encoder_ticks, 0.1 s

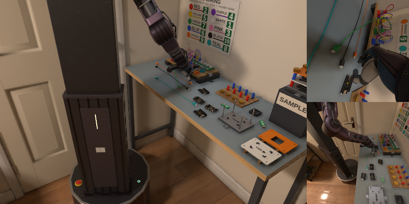R joints -49 25 22 92 1 -24 1, 114 -490 854, -21 -51 -83, 98 -9 -19, 11, tips 14 22 91, 14 56 92, 5 37 62, -9 34 55, -18 33 50. Torso joints 886. Base. Camera -1058 -228 1446, 85 -4 -53, -4 -100 1
1496,2333,2298,3092,2060,1772,2058,11,14,22,91,14,56,92,5,37,62,-9,34,55,-18,33,50,886,0,0,2048

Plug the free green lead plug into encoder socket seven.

1581,2225,2371,3120,1961,1641,2091,12,14,22,91,14,56,92,5,36,62,-9,34,55,-18,33,49,886,0,0,2048
